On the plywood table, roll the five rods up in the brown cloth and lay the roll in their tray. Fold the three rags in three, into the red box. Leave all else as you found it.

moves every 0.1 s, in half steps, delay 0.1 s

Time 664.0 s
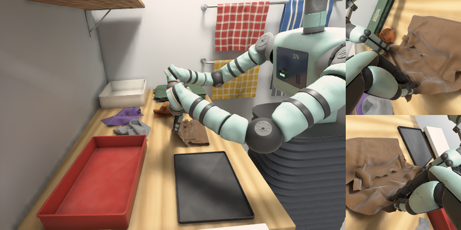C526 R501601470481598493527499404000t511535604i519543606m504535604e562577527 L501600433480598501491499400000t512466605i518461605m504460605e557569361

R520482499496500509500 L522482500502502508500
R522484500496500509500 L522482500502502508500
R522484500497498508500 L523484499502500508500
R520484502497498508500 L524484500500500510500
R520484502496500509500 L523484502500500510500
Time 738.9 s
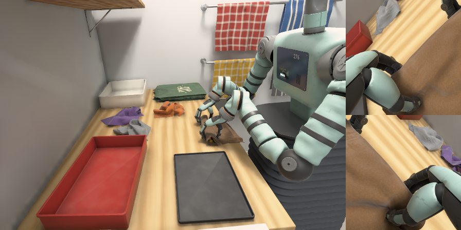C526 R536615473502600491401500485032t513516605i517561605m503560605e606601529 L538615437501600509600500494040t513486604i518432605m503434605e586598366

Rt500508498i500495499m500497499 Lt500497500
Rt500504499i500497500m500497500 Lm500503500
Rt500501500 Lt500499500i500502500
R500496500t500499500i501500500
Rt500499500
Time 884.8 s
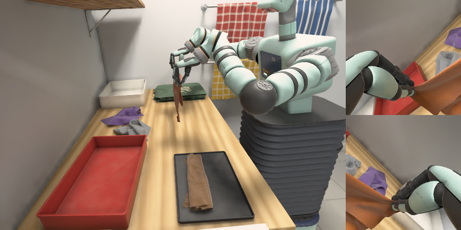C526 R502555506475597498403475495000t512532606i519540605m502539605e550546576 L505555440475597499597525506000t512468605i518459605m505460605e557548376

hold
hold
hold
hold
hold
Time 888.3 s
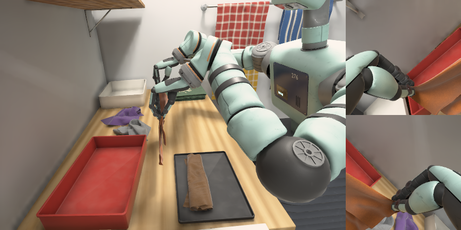C526 R486555435474597499404474494000t512532606i519540605m502539605e535546508 L490555369475597499597525506000t512468605i518459605m505460605e543548308

B507525500
B504515500
hold
hold
B500500500
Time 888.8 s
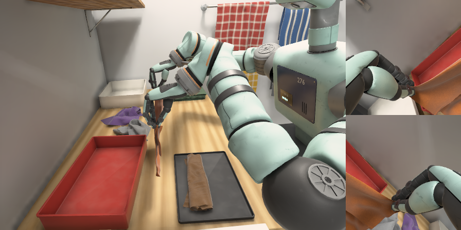C526 R484555425474597499404474494000t512532606i519540605m502539605e533546496 L488555360475597499597525506000t512468605i518458605m505460605e540548296

hold
hold
hold
hold
hold
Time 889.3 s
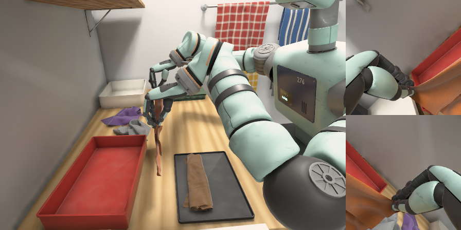C526 R484555425474597499404474494000t512532606i519540605m502539605e532546496 L488555360475597499597525506000t512468605i518458605m505460605e540548296

hold
hold
hold
hold
hold
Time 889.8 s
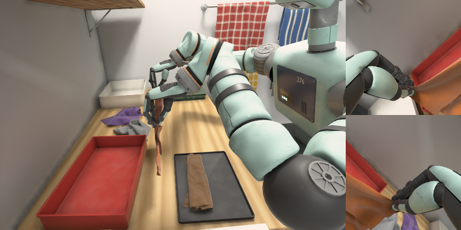C526 R484555425474597499404474494000t512532606i519540605m502539605e532546496 L488555360475597499597525506000t512468605i518458605m505460605e540548296

hold
hold
hold
hold
hold
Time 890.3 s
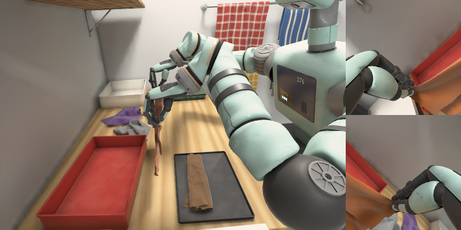C526 R484555425474597499404474494000t512532606i519540605m502539605e532546496 L488555360475597499597525506000t512468605i518458605m505460605e540548296

hold
hold
hold
hold
R498498499 L497498498
R493498495500502500500 L489498495500502500500
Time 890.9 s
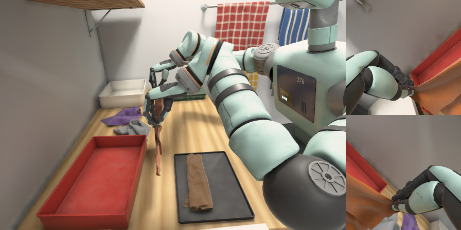C526 R484555425474597499404474494000t512532606i519540605m502539605e532546496 L488555360475597499597525506000t512468605i518458605m505460605e540548296

R488500492500504500500 L480498494500504500500
R484500491500504500500 L474498492499504502500
R484498491499504502500 L474498492499504502500
R484498491499504502500 L475498490500504500500
R486500493500504500500 L475498490500506500500
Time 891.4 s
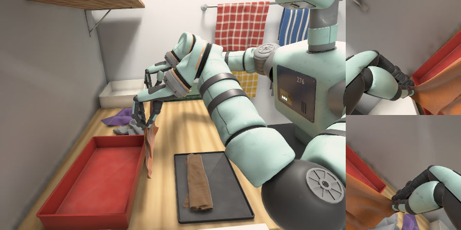C526 R480556423474597499403474498000t512532606i519540605m502539605e531546493 L481556358475597499597525503000t512468605i518459605m505460605e540551296

R485500494500504500500 L475498490501506503500
R484500491499504502500 L474502492501504503500
R484502491499504502500 L474502492499504502500
R483504493501504503500 L476502493499504502500
R483506493501504503500 L476506493
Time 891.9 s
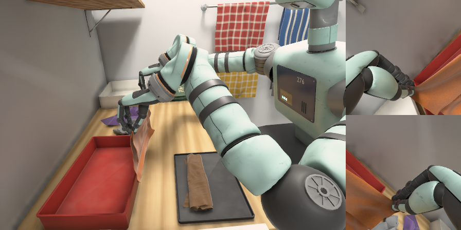C526 R474557421474597500403474501000t512532606i519540605m502539605e529547489 L473557355474597500597526498000t511468605i518459605m505460605e541553296

R481508492 L477508491501502503500
R481510492 L478510492
R480512494499500504500 L480514494501500503500
R480514494 L480514494499500504500
R482516495499500504500 L480514494499500504500
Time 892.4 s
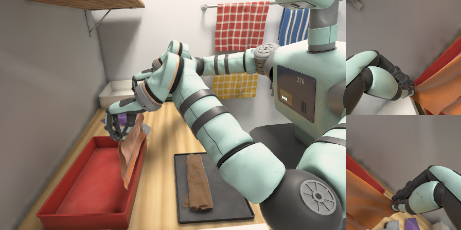C526 R468561419472596500404472503000t512532606i519540605m502539605e527550485 L466561353473596500596527497000t511468605i518459605m505460605e541555297

R482516495 L482516495501500506500
R482516495499500504500 L482518495
R482518495501500506500 L482518495501500503500
R483518496 L483518496499500504500
R482518497501500503500 L483518496499500504500
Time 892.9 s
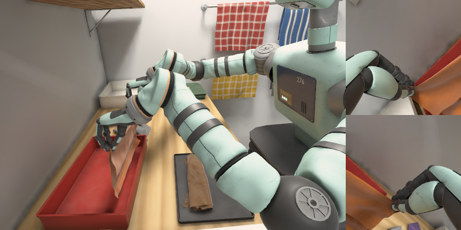C526 R462566418469595501405469503000t512532606i519540605m502539605e527553483 L460566351470595501595530497000t511468605i518459605m505460605e541559298

R484518499499500504500 L484518499501500503500
R486520500 L484520501501500503500
R484520501499500504500 L484520501499500504500
R483520500 L483518500499500504500
R483518500499500504500 L483518500501500506500
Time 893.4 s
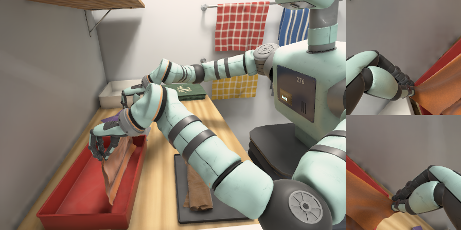C526 R456573417466594501406466503000t512532606i519540605m502539605e527557481 L455572351467594500594533497000t511468605i518459605m505460605e541562300

R480516501501500506500 L482516502501500506500
R479514502501500506500 L480514501501500506500
R479512502498500506500 L477514501500500507500
R478512500500500507500 L477514501500500507500
R478512500500500507500 L479512502500500507500
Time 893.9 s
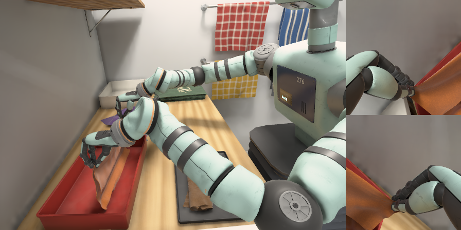C526 R450578417462593501408462503000t512531606i519540605m502539605e527559480 L448578351462592501592538497000t511468605i518459605m505460605e541565302

R479512502500500507500 L480512501500500507500
R479514502500500507500 L480512501500500507500
R480514501500500507500 L480514501500500507500
R480514501499500509500 L478514500502500508500
R480516501500500510500 L480514501502500508500
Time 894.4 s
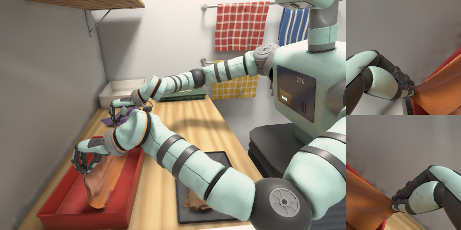C526 R443582418456590501410456503000t512531606i519540605m502539605e527561477 L441582351456590501590544497000t511468605i518459605m505460605e540567306

R480516501502500508500 L482516502499500509500
R480516501500500507500 L480516501499500509500
R482516502500500507500 L480514501502500508500
R482516502500500507500 L480514501502500508500
R480516501500500507500e496500485 L482516502500500507500
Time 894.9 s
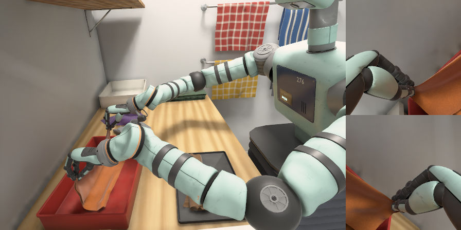C526 R436588418450587502414450503000t512531606i519540605m502539605e527563475 L434588352450586502586550497000t511468605i518459605m505460605e539569310

R480516501500500507500 L482516502500500507500
R482516502500500507500 L481516499500500507500
R483516500500500507500 L483518500500500507500
R484516501500500507500 L484516501500500507500
R487510501 L487512501
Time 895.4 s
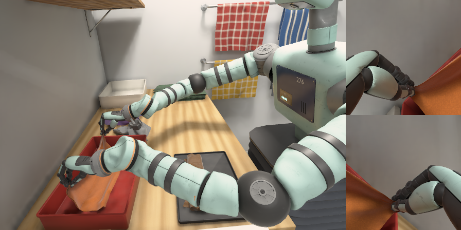C526 R430593418444583502417444503000t512531606i519540605m502539605e526565471 L428593352444583501583556497000t511469605i518459605m505460605e538571315

R493506500499500504500 L492506502501500503500
R498502499 L497500501
R502498501
L504496501
hold
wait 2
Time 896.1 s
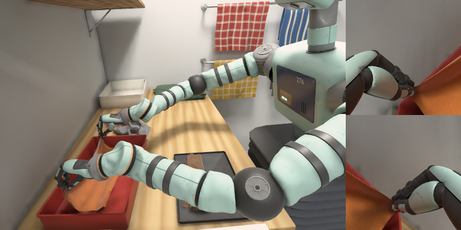C526 R428595418442582501418442503000t512531606i519540605m502539605e526566469 L426595352443582502582557497000t511469605i518459605m505460605e537571317

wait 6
R509494501501500498500 L508494498
R516492499501500496500 L516492499499500497500
R521490498500500493500 L521490498500498493500
R526490498500500490500 L525490495500498490500
R528494498500500490500 L527494497500500490500
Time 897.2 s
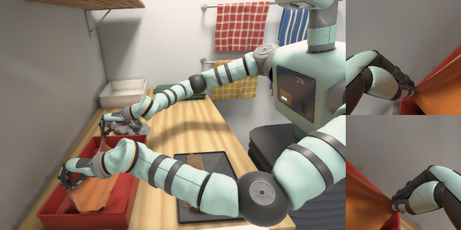C526 R431594418446584501416446503000t512531606i519540605m502539605e527566470 L429594351446584501584554498000t511469605i518459605m505460605e538572315

R528498498500500490500 L527498499501500491500
R527502499500500490500 L527502499500500490500e505496486
R527504499501500491500 L527506499500500490500e504496488
R524506500501500491500 L527506499500500490500
R524508500500500490500e501498506 L527506499498500492500
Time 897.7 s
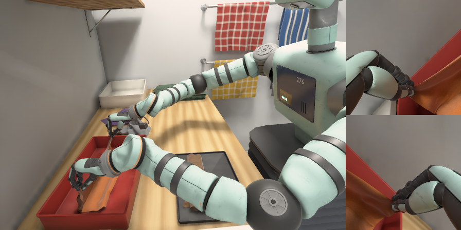C526 R438596417454589502411454502000t512532606i519540605m502539605e528566474 L436596351454589501589546498000t511469605i518459605m505460605e540572310

R524508500500500490500 L524508500498500492500
R523510502500500490500 L523510499501500491500
R523512499498500492500 L522512500501500491500
R523512499498500492500 L522512500500500490500
R520514499500500490500 L520514499500500490500
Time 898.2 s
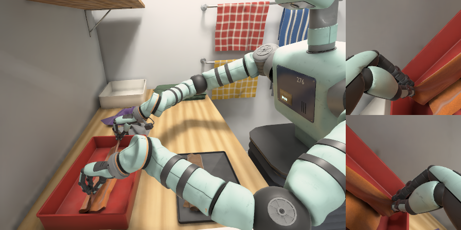C526 R445600417462592501408462503000t512532606i519540605m502539605e529567476 L443600351461592501592539498000t511468605i518459605m505460605e542573307

R519514501500500490500 L520514499500500490500
R519514501500500490500 L519516501500500490500
R517516500500500490500 L517518500500500490500
R516518499501500491500 L517518500500500490500
R516520499500500493500 L514518500500500493500
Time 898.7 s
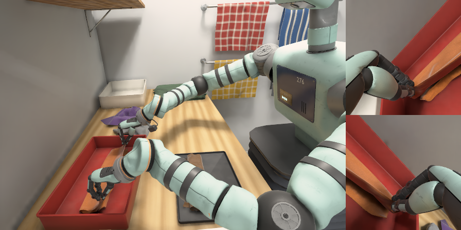C526 R449605417471596501404471503000t512532606i519540605m502539605e530569476 L448605351470595501595530498000t511468605i518459605m505460605e544575306

R514520500498500492500 L513518499500500493500
R513518502498500492500 L513518499498500492500
R510514500500500493500 L512514501500500493500
R507508500 L509510501501500496500
R504502501
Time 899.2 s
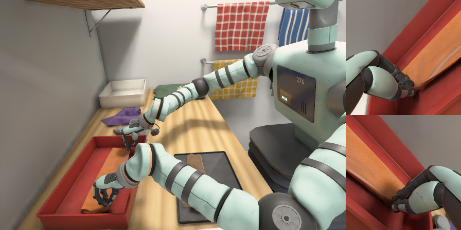C526 R452611417477597501403477503000t512532606i519540605m502539605e531571476 L451611351477597501597523498000t511468605i518459605m505460605e545576306

hold
hold
R504498501 L503498499t503479492
R507500500t502515494i498494497m501499498e498496499 L504500501t502486495i499507497m499501498
R507502500t501502498i499506501m501508500 L504500501500502500500t502498498i500495500m499492500
R506502499t500493499i499512500m501513500 L504500501t501507499i500488501m499486501
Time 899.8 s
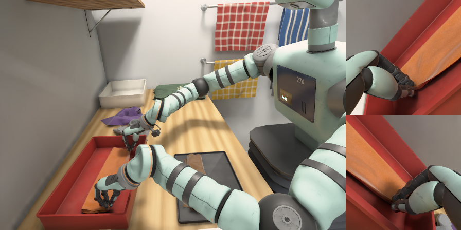C526 R453612417477597501403477503000t512532605i518542605m502540605e531571476 L451612351477597501597523497000t511468605i517458605m504459605e545577306

Rt501491499i499515500m500513500 L504500501t502509499i500487500m500487500
Ri500511499m501510500 Lt501509500m500492500
Rt500496500i500504500m501505500 Lt500504500i500496499
Li500499500
hold
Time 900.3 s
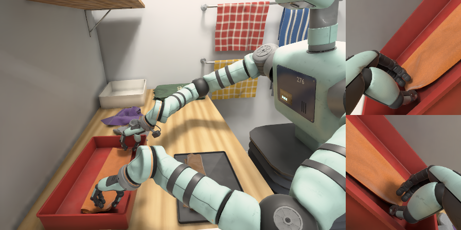C526 R454612417478597501403478503019t513524604i518555605m504555605e531571476 L451612351477597501597523497019t513477604i517445605m504445605e545577306

Lm500501500
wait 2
R503488502 L503488499
R502480504 L504480498
R502474504 L503474495
R504468505 L503468495
R503466507 L503466495e493482493
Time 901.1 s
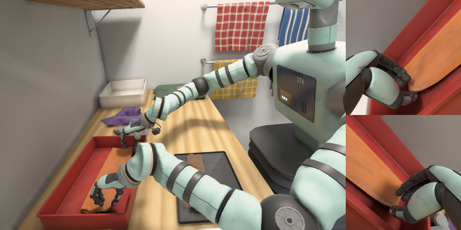C526 R454609417478597501403478503019t513524604i518555605m504555605e531570477 L452609350477597501597523497019t513477604i517445606m504446605e545576305

R503466507 L503466495
R504466505 L505466496
R505466503 L503466495
R505466503 L505466496
R504466505 L505466496
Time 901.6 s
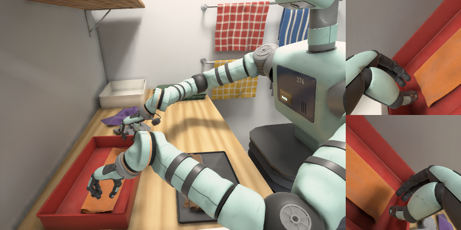C526 R454600419478597501403477503019t513524604i518555605m504555605e530567479 L452600349477597501597523497019t513477604i517445606m504446605e544572303

R505466506 L505466496
R507466505e495482504 L505466496
R505474503e494484501 L504472498
R503482502 L504482498
R502488501 L503490499
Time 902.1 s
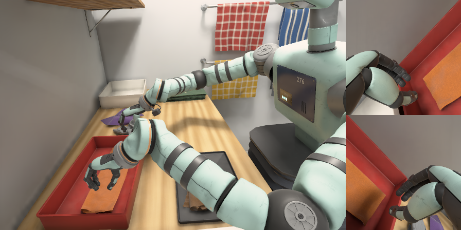C526 R455593420477597501403477503019t513524604i518555605m504555605e529563481 L453592348477597501597523497019t513477604i517445606m504446605e543568301

hold
hold
hold
R517490514501498498500t500495500i500505500m500505500 L505496503t500504500i500496500m500495500
R533484530499494497500 L510494507498502499500
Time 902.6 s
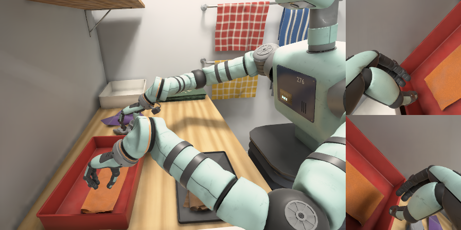C526 R455591420478597501403478502019t513524604i518555605m504555605e529563481 L453591347477597501597523497019t513477604i517445606m504446605e543568301

R547480545501492496500 L512492511498502496500t500504500
R556474556502490494500 L513490514498502496500m500498500
R561472559500488493500 L513490516499504497500i500499500
R561474559500488493500 L514490515499504497500
R559474558503488492500 L513492514498504496500
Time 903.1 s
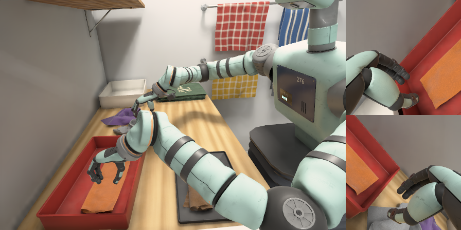C526 R469586434482598499402482493029t512519604i518560605m504560605e537560498 L456590351480598500598520494028t512481604i517441606m504440605e543568301

R559474558503486492500 L513492514498504496500
R561472559501486491500 L514492512499504497500
R561472559501488491500 L514492512501504496500
R561472559501488491500 L513490514499504494500
R558474557502488494500 L513490514498504496500
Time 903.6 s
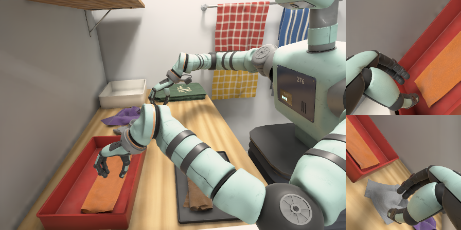C526 R486579450488599499403488481029t512519604i518560605m504560605e552549516 L459589355484599500598516490028t512481604i517440606m504440605e542567302

R547478545502490494500 L510492510
R533484530 L507494505499502497500
R517490514501498496500 L504498501
R505494503501498498500 L503498499500500500500
hold
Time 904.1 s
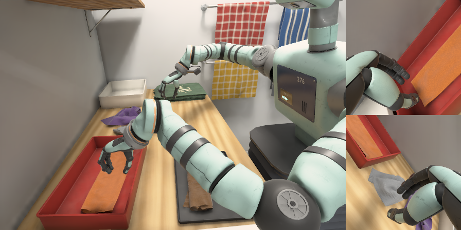C526 R495575459491600500404492475029t512519604i518560605m504560605e566538525 L461588357486599499598513488028t512481604i517440606m504440605e541566303

hold
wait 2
L502496497
L502496497
hold
hold
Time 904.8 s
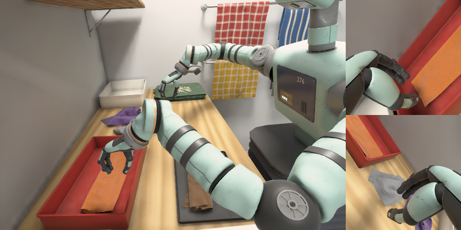C526 R494575459491600500404492474029t512519604i518560605m504560605e566538525 L460588357486599499598514488028t512481604i517440606m504440605e541566303

B500497500
B500490500
B499479500
R503500507 B498468500
B498459500
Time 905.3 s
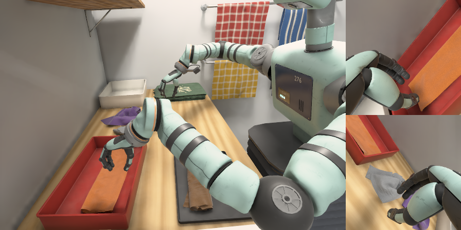C526 R494575465491600501404492474029t512519604i518560605m504560605e566538530 L460588362486599500598514488028t512481604i517440606m504440605e541566308

B498451499
B497444499
B497439500
B497437500
B497436499
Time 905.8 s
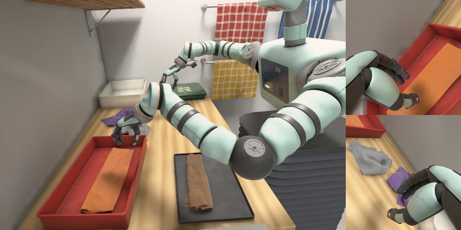C526 R494575496491600500404492475029t512519604i518560605m504560605e566538558 L460588393486599499598514488028t512481604i517440606m504440605e541566336

B497437499
B497440499
B497446499
B498453500
B498462500
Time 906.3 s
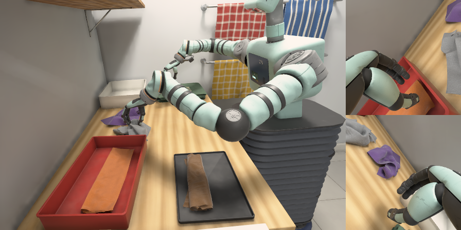C526 R494575530491600499404492475029t512519604i518560605m504560605e566538592 L460588428486599498598514488028t512481604i517440606m504440605e540566370

B498471500
B499482500
hold
hold
hold
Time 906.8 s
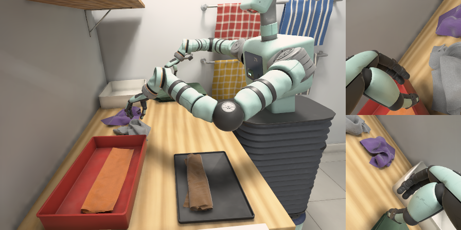C526 R494575541491600500404492475029t512519604i518560605m504560605e566538606 L460588438486599499598514488028t512481604i517440606m504440605e540566384

hold
hold
hold
hold
hold
